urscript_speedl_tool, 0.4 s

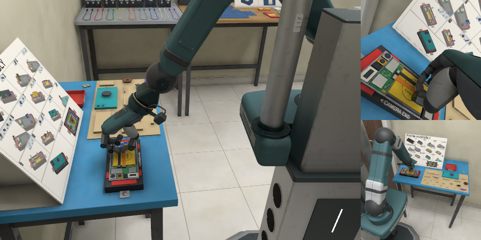R -147 507 648, 0 100 0, -99 0 -11, 0, tips 18 37 107, 19 52 108, 6 43 74. Base. Camera 542, 1 53 85, 100 -3 0

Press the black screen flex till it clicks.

speedl(in_tool([0.000, -0.001, 0.029, 0.00, 0.00, 0.00]), a=5)
rq_move(254)
set_thumb([0.000, 0.007, 0.000])
set_index([0.002, -0.005, -0.003])
set_middle([0.000, 0.000, 0.000])
set_base([0.000, 0.000, 0.000])
